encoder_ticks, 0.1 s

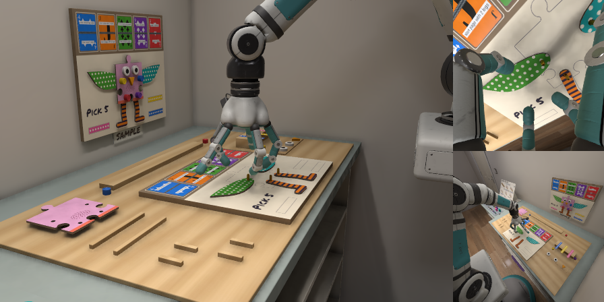R joints -30 23 109 0 47 -145, 495 251 70, 0 0 -100, -100 10 0, 69, tips 0 -43 141, 111 -36 131, 25 34 141, -25 34 141, -113 -36 129. Torso joints 642. Base. Camera 173 1041 336, 40 -88 -27, -91 -42 0
1709,2315,3289,2051,2586,402,69,0,-43,141,111,-36,131,25,34,141,-25,34,141,-113,-36,129,642,0,0,2048

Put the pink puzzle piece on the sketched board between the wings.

1709,2316,3289,2051,2586,402,147,0,-85,148,113,-37,129,49,68,148,-50,68,148,-113,-37,130,642,0,0,2048
